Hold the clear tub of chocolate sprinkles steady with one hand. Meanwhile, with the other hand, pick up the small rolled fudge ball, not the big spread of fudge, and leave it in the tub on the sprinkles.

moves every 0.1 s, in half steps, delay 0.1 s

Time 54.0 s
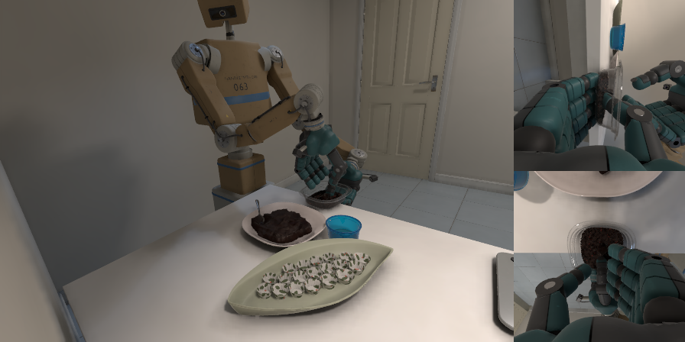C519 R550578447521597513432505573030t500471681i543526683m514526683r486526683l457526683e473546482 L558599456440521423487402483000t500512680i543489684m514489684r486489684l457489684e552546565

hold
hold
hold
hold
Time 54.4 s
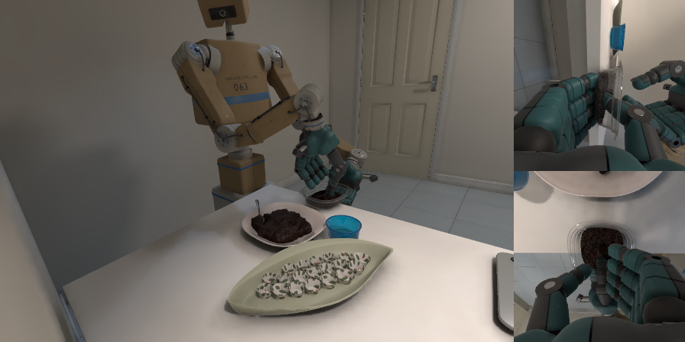C519 R550578447521597513432505573030t500471681i543526683m514526683r486526683l457526683e473546482 L558599456440521423487402483000t500512680i543489684m514489684r486489684l457489684e552546565

hold
hold
hold
hold
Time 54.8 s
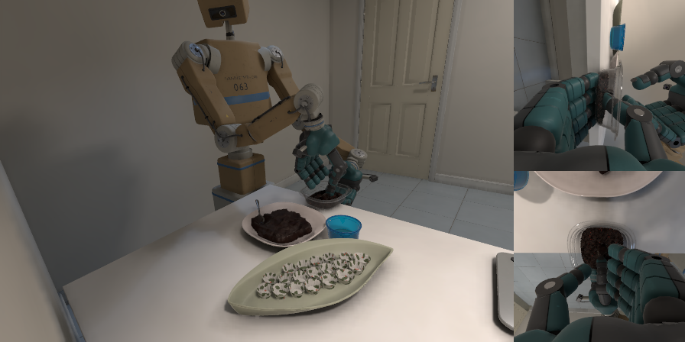C519 R550578447521597513432505573030t500471681i543526683m514526683r486526683l457526683e473546482 L558599456440521423487402483000t500512680i543489684m514489684r486489684l457489684e552546565

hold
hold
hold
hold
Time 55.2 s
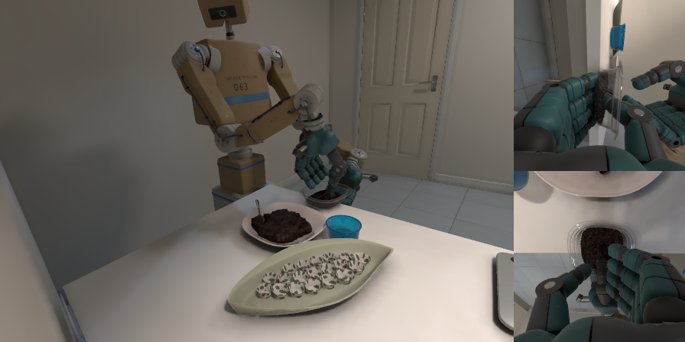C519 R550578447521597513432505573030t500471681i543526683m514526683r486526683l457526683e473546482 L558599456440521423487402483000t500512680i543489684m514489684r486489684l457489684e552546565

hold
hold
hold
Rt500497500i500502500m500502500r500502500l500502500
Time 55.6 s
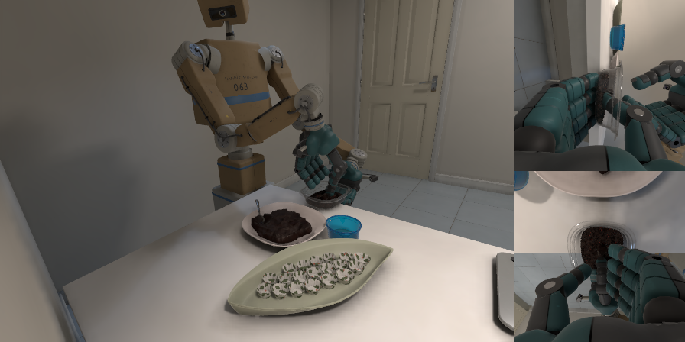C519 R550578447521597513432505573030t500471681i543526683m514526683r486526683l457526683e473546482 L558599456440521423487402483000t500512680i543489684m514489684r486489684l457489684e552546565

Rt500492500i500508500m500508500r500508500l500508500
Rt500487500i500513500m500513500r500513500l500513500
Rt500483500i500517500m500517500r500517500l500517500
Rt500480500i500518500m500518500r500518500l500518500
